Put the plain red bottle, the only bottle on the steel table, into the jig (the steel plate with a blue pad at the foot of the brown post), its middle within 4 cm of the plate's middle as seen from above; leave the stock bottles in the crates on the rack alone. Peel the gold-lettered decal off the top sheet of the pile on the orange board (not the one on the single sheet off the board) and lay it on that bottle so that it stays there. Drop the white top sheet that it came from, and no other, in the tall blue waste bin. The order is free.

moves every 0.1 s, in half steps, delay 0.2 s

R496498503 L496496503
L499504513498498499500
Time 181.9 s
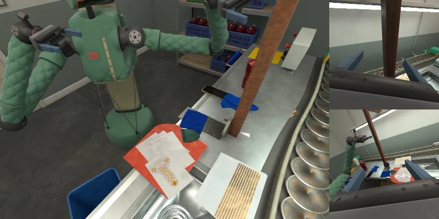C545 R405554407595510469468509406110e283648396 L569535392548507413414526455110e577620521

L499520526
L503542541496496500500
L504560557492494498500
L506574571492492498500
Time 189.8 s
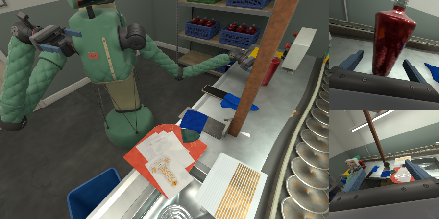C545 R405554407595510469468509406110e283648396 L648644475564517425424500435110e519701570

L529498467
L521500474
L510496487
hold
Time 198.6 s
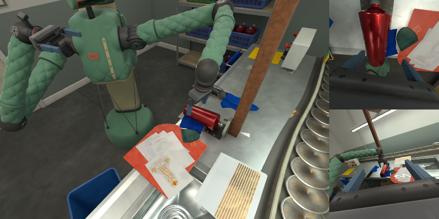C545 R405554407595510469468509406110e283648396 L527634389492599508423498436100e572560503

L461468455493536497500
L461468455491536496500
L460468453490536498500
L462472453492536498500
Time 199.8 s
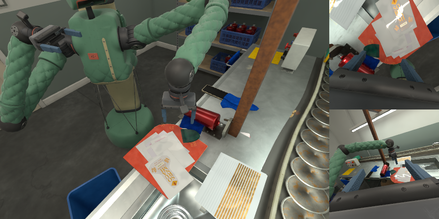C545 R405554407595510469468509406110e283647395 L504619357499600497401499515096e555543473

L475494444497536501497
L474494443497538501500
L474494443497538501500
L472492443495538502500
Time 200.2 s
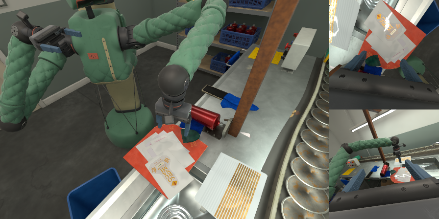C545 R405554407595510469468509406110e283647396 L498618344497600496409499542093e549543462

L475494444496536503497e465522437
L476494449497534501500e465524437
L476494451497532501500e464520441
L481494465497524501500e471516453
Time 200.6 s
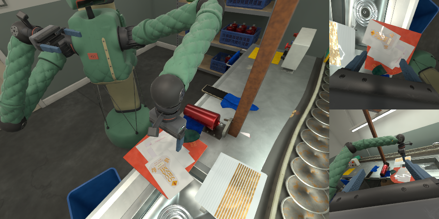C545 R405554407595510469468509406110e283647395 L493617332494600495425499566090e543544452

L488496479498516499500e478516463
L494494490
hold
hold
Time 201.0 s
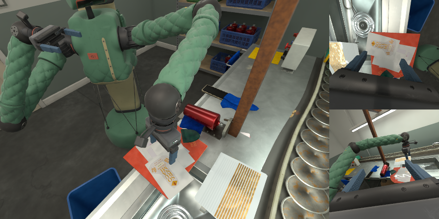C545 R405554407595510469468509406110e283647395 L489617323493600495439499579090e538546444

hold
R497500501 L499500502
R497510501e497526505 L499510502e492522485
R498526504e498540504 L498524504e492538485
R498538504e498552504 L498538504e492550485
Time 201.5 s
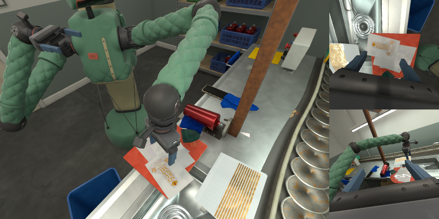C545 R405555407595510469468509406110e283647396 L489617323493600495439499579090e538547444

R497546501e496560509 L497546501e492552485
R497546501e495560511 L497546501e492550483
R496538503e497552507 L496536503e492546485
R498536504e497550505 L498532504e492548485
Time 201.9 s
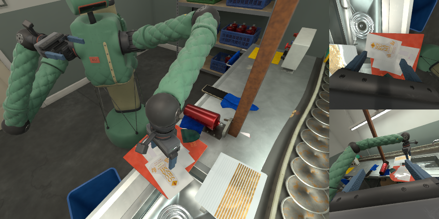C545 R405563407595510469468509406110e283656396 L489626323493600495439499579090e538554444

R498536504e497550505 L499534502e492548485
R499534502e497548505 L499534502e490546484
R497534501e497546505 L497532501e490544484
R496534503e497548505 L497532501e492546485
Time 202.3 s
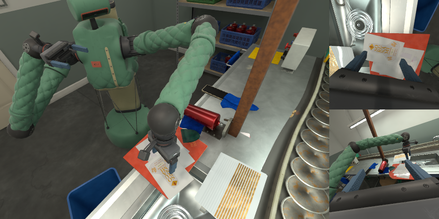C545 R405572407595510469468509406110e283665396 L489635323493600495439500579090e538563444

R496532503e498546504 L497532501e492546485
R498532504e498546504 L499532502e491546487
R498536504e497550505 L498536504e491548487
R497532501e499546502 L498532504e491548487
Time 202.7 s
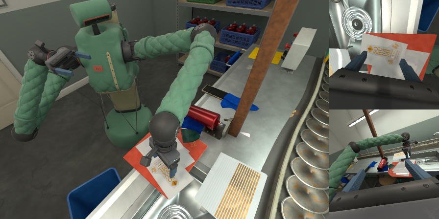C545 R405580407595510469468509406110e283673396 L489643323493600495439500579090e538571443

R497520501e501534498 L497518501e491540487
hold
hold
hold
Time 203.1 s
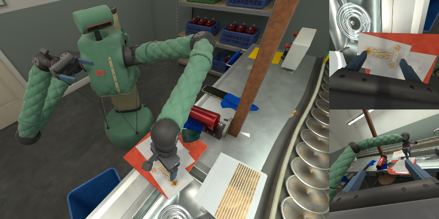C545 R405587407595510469468509406110e283680395 L489650323493600495439499579090e538579444

hold
hold
L497512501
L497526501500502500500
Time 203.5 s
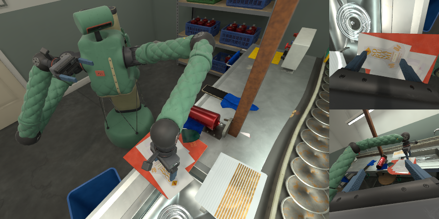C545 R405587407595510469468509406110e283680395 L489649323493600495439500579090e538579444

L498534499
L498532499
L497528501
L497522501
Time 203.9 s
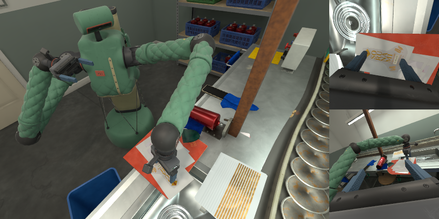C545 R405587407595510469468509406110e283680395 L489655322493600495440499580090e538581443

L497516501
L499512502
L499510502
L499514502
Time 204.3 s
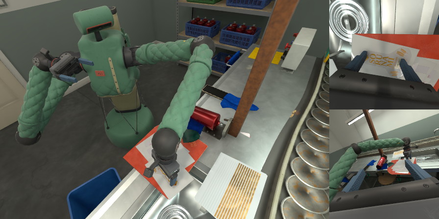C545 R405587407595510469468509406110e283680395 L489660322493600495440499580090e538582442

hold
hold
L499514502498500499492
L499512502498500499490e499520488
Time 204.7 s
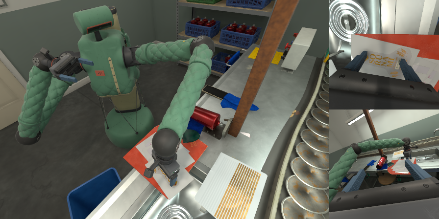C545 R405587407595510469468509406110e283680395 L489661322492600495440499580090e537583441

L499514502499500497490
L499514502499500497490
L499514502498500499493
L499514502498500499490
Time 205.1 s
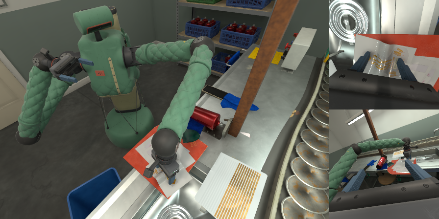C545 R405587407595510469468509406110e283680395 L488661322493600495440499580072e538583441

L499514502498500499490
L499516502500500500490
L499514502
L499514502500500500490
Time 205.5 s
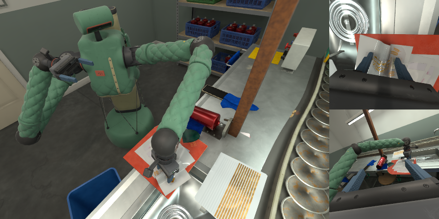C545 R405587407595510469468509406110e283680395 L488660322493600495440500580054e538583441

hold
L499516502500500500492
hold
L499514502500500500490
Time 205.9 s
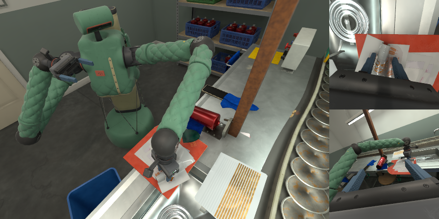C545 R405587407595510469468509406110e283680395 L489660322493600495440500580039e538583441

L499514502500500500490
L501516503499500502490
L501516503497500501490
L501514503498500499490
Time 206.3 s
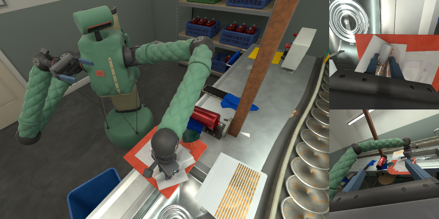C545 R405587407595510469468509406110e283680395 L488660322493600496440499580024e537583441

L499516502
L500516500500500500492
hold
L502516501498500499494
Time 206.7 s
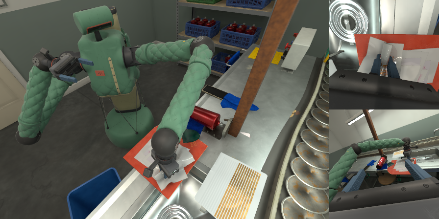C545 R405587407595510469468509406110e283680395 L488660322493600495440499580013e538583441

L502516501498500499494
hold
hold
hold
L501514503
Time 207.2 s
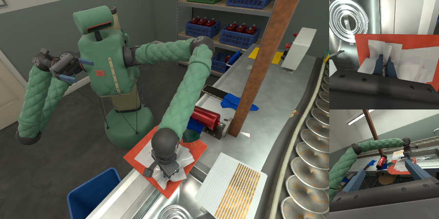C545 R405587407595510469468509406110e283680395 L488660322493600495440499580007e538583441

L501510503498500499505
L501506503
L501502503
L499498502
L499494502500500500505
L498484504
L498476504500500500505
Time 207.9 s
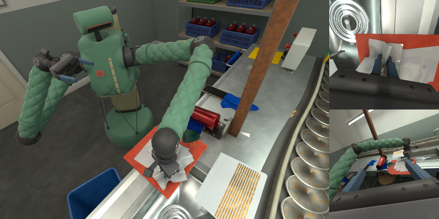C545 R405587407595510469468509406110e283680395 L489660322493600495440500580013e538583442

L496472503
L497472501498500499506
L497474501
L499474502500500500505e493506488
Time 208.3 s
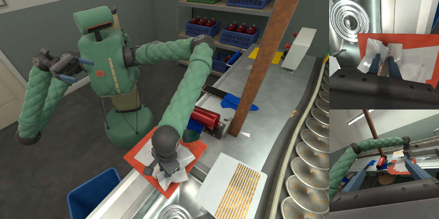C545 R405587407595510469468509406110e283680395 L489657322493600495440499580023e537581442

L499474502e493506488
L499476502e491504487
L497484501
L496492503
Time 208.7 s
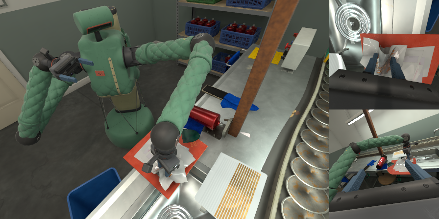C545 R405587407595510469468509406110e283680395 L489652322493600495440500580035e537580443

hold
L499496502
hold
hold
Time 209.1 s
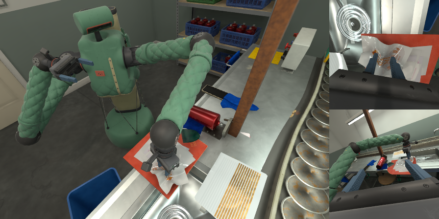C545 R405587407595510469468509406110e283680395 L489650322493600495440500580035e537579443

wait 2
L499496502500494500500
L499496502501486498503
L500496500503478499500
L498494499502470501505
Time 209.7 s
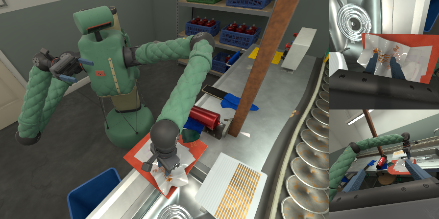C545 R405587407595510469468509406110e283680395 L489650322493600495438500579035e537579443

L501494498500466500500
L503496499501464498500e486502482
L501496498503464499500
L501496498503464499503
